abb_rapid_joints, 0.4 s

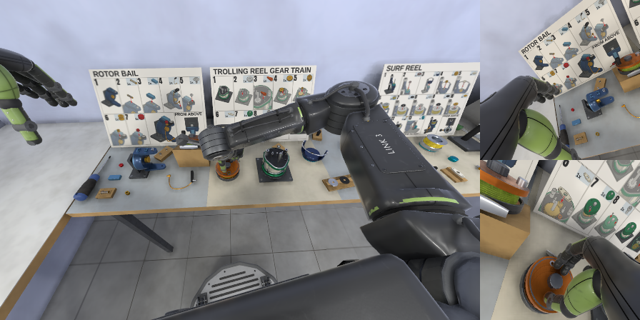R joints 95 19 -104 109 59 -94 119, 470 -53 48, -1 1 -100, 89 -46 -1, 36, tips 17 21 125, 23 73 126, 6 70 125, -10 42 63, -22 40 57. L joints 106 59 -59 115 86 -106 52, 416 262 329, 0 0 -100, -100 0 0, 96, tips 15 12 123, 21 -106 124, 4 -106 125, -13 -107 122, -28 -104 102. Torso joints 331. Base. Camera 98 -16 496, 64 -15 -75, -22 -98 0
T_ROB_R: MoveAbsJ [95.3,19.2,-104.0,108.8,58.5,-94.0,118.9], vmax, fine, tool0;
T_ROB_R: g_MoveTo 35.9;
T_ROB_R: Set_thumb [16.9,20.9,124.5];
T_ROB_R: Set_index [23.0,73.3,125.6];
T_ROB_R: Set_middle [6.3,70.4,125.5];
T_ROB_R: Set_ring [-9.9,41.5,63.1];
T_ROB_R: Set_little [-21.5,39.7,57.1];
T_ROB_L: MoveAbsJ [106.0,59.5,-58.8,114.6,85.6,-106.1,51.7], vmax, fine, tool0;
T_ROB_L: g_MoveTo 96.0;
T_ROB_L: Set_thumb [15.1,12.0,123.1];
T_ROB_L: Set_index [21.1,-105.7,124.2];
T_ROB_L: Set_middle [4.0,-106.2,125.3];
T_ROB_L: Set_ring [-12.5,-106.9,121.5];
T_ROB_L: Set_little [-28.1,-104.4,102.2];
Set_torso [330.6];
Set_base [0.0,0.0,0.0];

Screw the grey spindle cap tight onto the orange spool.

T_ROB_R: MoveAbsJ [95.8,21.3,-104.2,110.8,56.8,-90.4,113.2], vmax, fine, tool0;
T_ROB_R: g_MoveTo 34.1;
T_ROB_R: Set_thumb [15.6,22.3,124.7];
T_ROB_R: Set_index [24.0,71.2,125.7];
T_ROB_R: Set_middle [6.7,71.3,125.4];
T_ROB_R: Set_ring [-9.9,40.9,64.9];
T_ROB_R: Set_little [-21.3,39.5,58.6];
T_ROB_L: MoveAbsJ [106.0,59.5,-58.7,114.7,85.6,-106.1,51.7], vmax, fine, tool0;
